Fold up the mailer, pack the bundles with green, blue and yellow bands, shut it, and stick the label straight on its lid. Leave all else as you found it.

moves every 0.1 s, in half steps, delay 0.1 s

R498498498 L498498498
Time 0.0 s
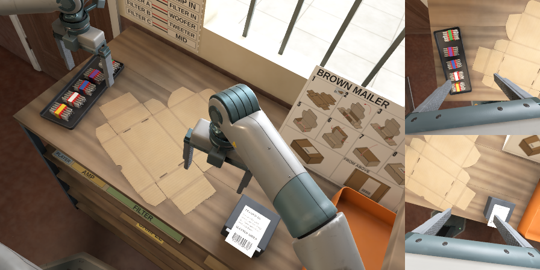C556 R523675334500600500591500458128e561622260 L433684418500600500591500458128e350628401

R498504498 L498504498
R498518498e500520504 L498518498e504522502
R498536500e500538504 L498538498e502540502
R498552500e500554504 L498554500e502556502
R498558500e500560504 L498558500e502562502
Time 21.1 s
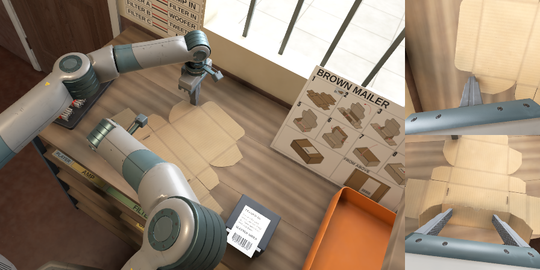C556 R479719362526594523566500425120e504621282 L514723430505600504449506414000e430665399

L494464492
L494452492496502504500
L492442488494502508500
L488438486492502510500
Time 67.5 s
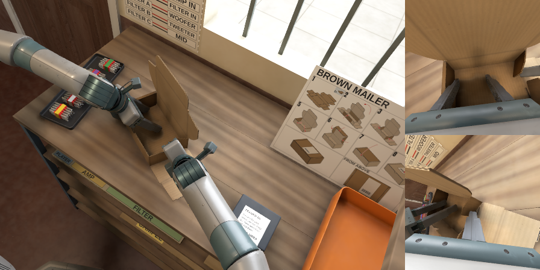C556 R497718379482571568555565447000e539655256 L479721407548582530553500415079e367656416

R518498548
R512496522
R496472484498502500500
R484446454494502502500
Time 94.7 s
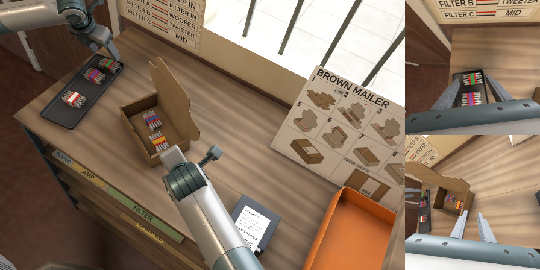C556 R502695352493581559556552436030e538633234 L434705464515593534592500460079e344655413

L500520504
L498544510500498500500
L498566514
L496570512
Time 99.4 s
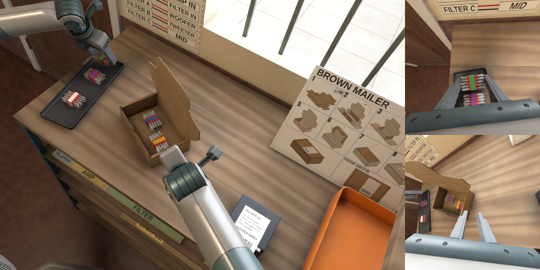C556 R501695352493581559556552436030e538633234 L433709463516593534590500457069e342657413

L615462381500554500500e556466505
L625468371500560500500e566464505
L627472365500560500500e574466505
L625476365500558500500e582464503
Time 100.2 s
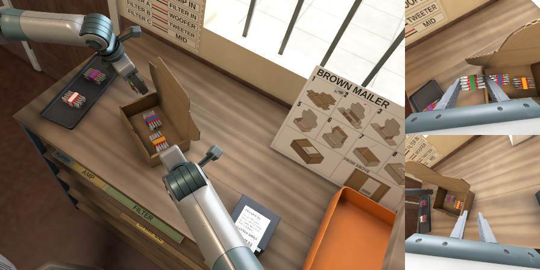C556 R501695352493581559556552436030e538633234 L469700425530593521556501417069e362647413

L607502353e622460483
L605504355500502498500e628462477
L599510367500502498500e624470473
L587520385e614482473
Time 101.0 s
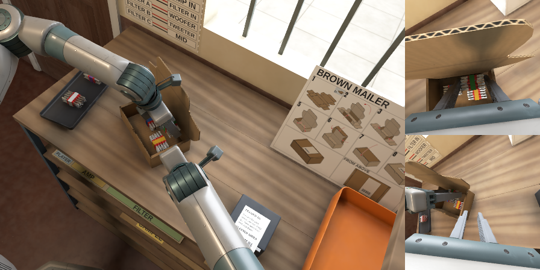C556 R502695352493581559556552436030e538633234 L496707391531593520553501416069e395638408

L502568500
L498562500
L498546500
L498526498500500500510
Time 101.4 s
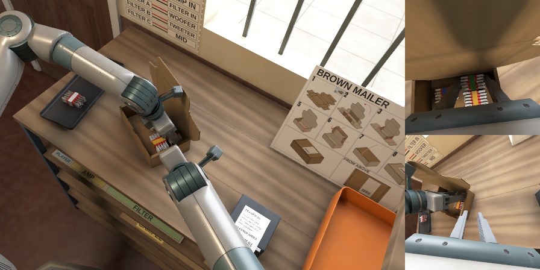C556 R502695352493581559556552436030e538633234 L497718391531593520553500415069e397643409

L498508498500500500506
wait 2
L500498498
hold
L500492498
L496462496
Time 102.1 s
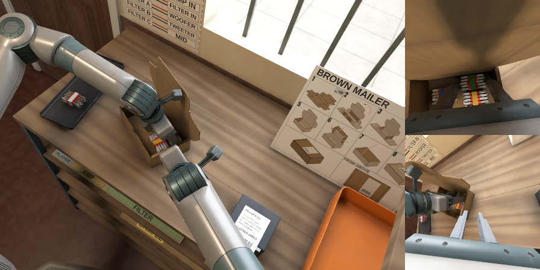C556 R502695352493581559556552436030e538633234 L497720391531593520553500415075e398645409

L488424492
L472388488e472448488
L456368486498500502500e460438484
L442358497496500506500e450438484
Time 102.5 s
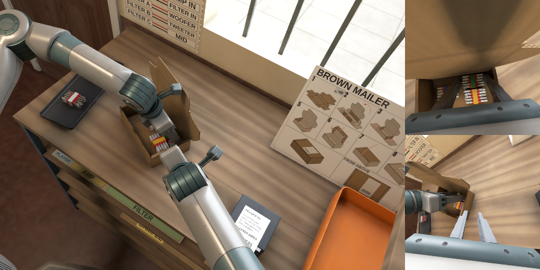C556 R502695352493581559556552436030e538633234 L496712391532593520553500415075e396641409

L436354511494500508460e448442484
L432352525494500510460
R498496504500500498492 L434352531492500512460
R492486530500502490500 L450354532490500518461
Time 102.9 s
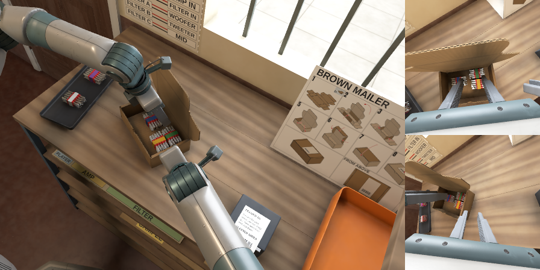C556 R502695352493581559556552436030e538633234 L487690392529594518554500416039e387632406

R487474560502504480485 L472358530486500522500
R481466582502504474500 L502372528484500528500e574444453
R481462590502506470494 L528386526482500530500
R479460594502506470500e429446603 L550412526484500528500
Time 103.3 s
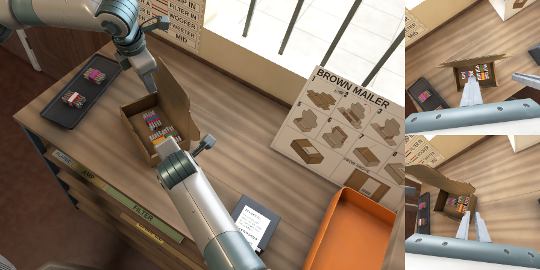C556 R500692359500581559559548435015e534629242 L481668397519598512553500415000e388624402

R479456596502506468492e419448605 L568438529486500522500
R477454600504506468500e413454607 L576470535492500514500
R475454604504506466500e407460607 L580496543
R479460586504504472500 L566508539
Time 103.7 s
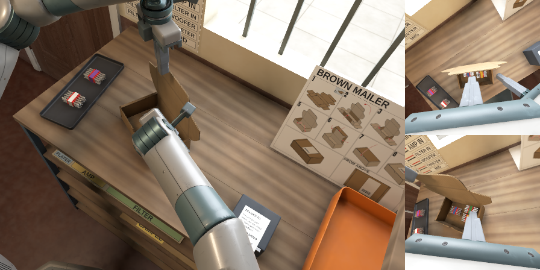C556 R497686374514580559564538433000e522620258 L490656402506600503553499415000e407619393

R487474554
R494484524502502490500 L520504512
R498492504
hold
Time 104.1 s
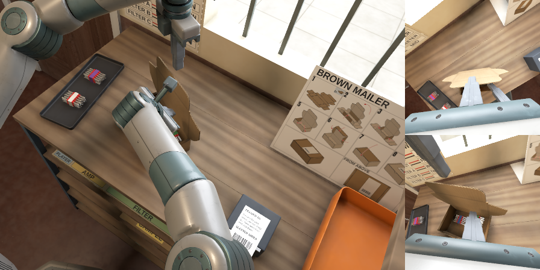C556 R495682386525577559567530432000e512616269 L498658407504600502553500415000e418621388

hold
hold
hold
R516498508
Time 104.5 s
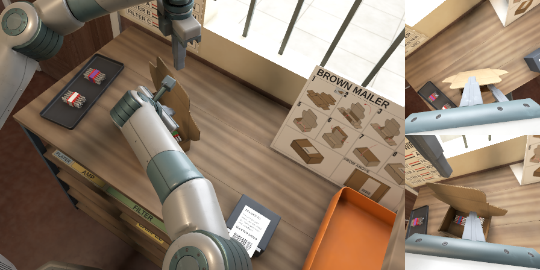C556 R495681386526576559567530432000e512616269 L499658407504600503553500415000e418621388

R532498518 L500498496
R548498526 L502502496
R550498528 L504506496
R538496520 L504510496
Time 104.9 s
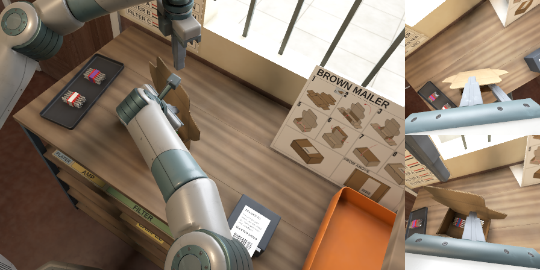C556 R498681388526576559567530432000e513618270 L499658407504600503553500415000e418621388

L502512494
L500516496
L498518496
hold
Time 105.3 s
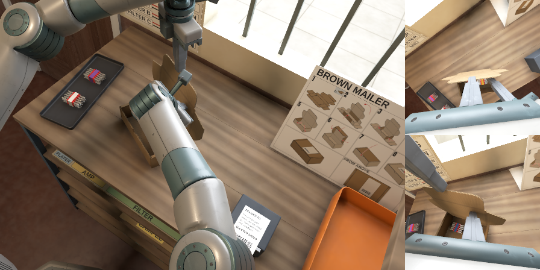C556 R503681391525576559567530432000e514620271 L500660407504600503553500415000e418622389

L498508496
L490508492502500498500
L482508486504500494500
L474512482508500490500
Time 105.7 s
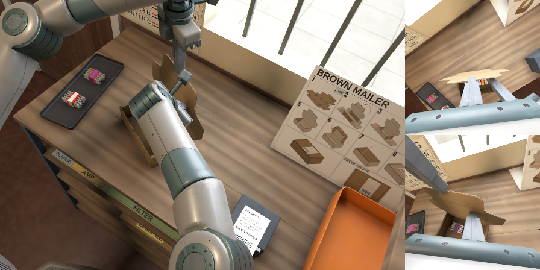C556 R503681391526576559567530432000e514620271 L499661407505600503553500415000e417623390

R498502496 L472514480508500488500
R488514480 L478514484
R474532458500500502500 L486516488
R457562432496500506500 L492516494502500498500e486502508
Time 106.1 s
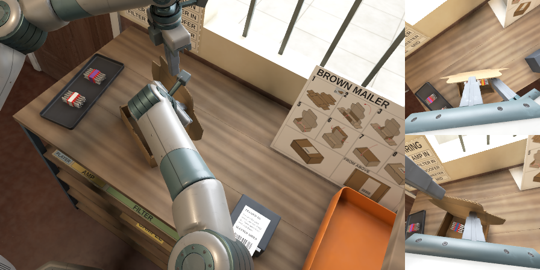C556 R502681390526576559567530432000e514620271 L495661404511599507553500415000e408622395

R445582413492500512500
R435596403490500516500e526510472 L496518496
R435600403488500516500 L496518496500500500500
R451584426490500512500 L498518496
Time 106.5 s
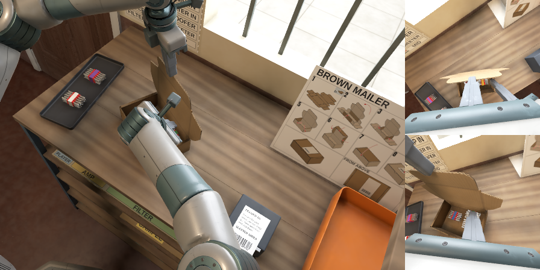C556 R495692379522579558566531432000e518620266 L494661404513599509553500416000e405621395

R472564456 L496520496500500500500
R488538480 L490530492502500496500
L480542486506500492500
L474558482508500488500
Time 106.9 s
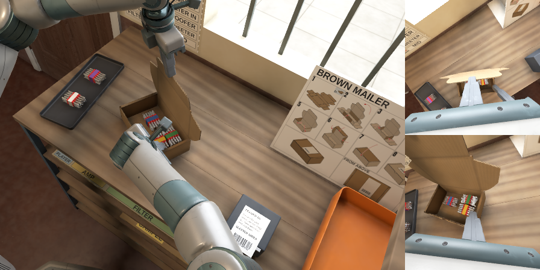C556 R489704370518582555564532430000e520623265 L493661403514599509553500416000e403621396

L474574482508500486500
L482582486508500486500
L486572488508500488500e452528528
L492560492506500490500
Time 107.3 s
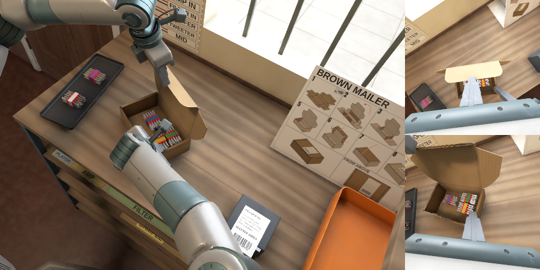C556 R489705370518582554564532430000e520623265 L490669401521597514554500416000e394625401

L498552496
L500536498502500496500
L500518498
L494480494
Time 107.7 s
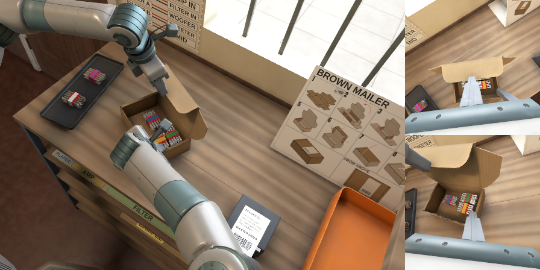C556 R489705370518582554564532430000e520623265 L489678400526595516554500416000e389628404

R502496498 L488442490500500502500
R502478498 L478408482500500500500
R502460496500498500510 L466396484500504498511e480460482
R510446490496490502500 L446420519496524498500e450492504
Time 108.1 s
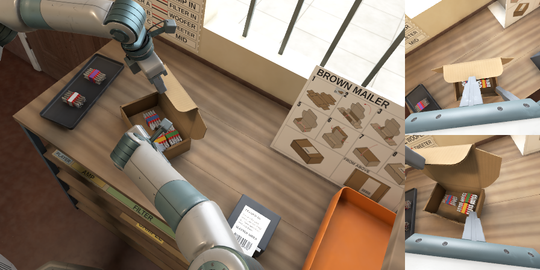C556 R489704370518582554564532430000e520623265 L487672400526595516554500416000e388626403

R518446480492478506520 L427452561490548498516e428530527
R528452476488470506500 L413484599486566498500e422564543
R534460476486464508511 L409506619482576500510e434574543
R538466480486462508500 L419524615482578498500e454572536
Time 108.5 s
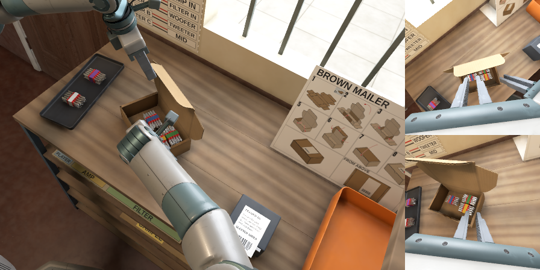C556 R491696368512584552569531435020e523622259 L478662406529595508537496407022e379627405

R540472482486462508510 L433546603484578498509
R542478490486462508500 L457576582484574498500
R542488498484462508510 L479604568486572500509
R544494506484464508500 L499630556486568500500
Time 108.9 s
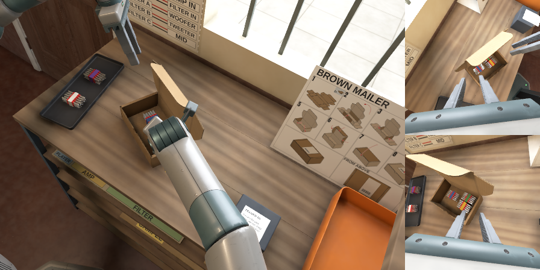C556 R497692365498588547580529447041e529627254 L467668423528595486497486401041e373638411

R546498510484464506511 L510638546488564500500e564572517
R544498512486462506500 L510606528490546498500
R542496510488464506500 L506562514
R530498504490474506500
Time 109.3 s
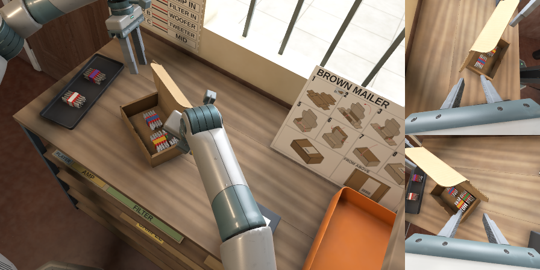C556 R504691367486592537588529461062e531635258 L468688431521593470464478409050e381649414

L500504498502504500500
R506498498
R504498498500498500500
hold
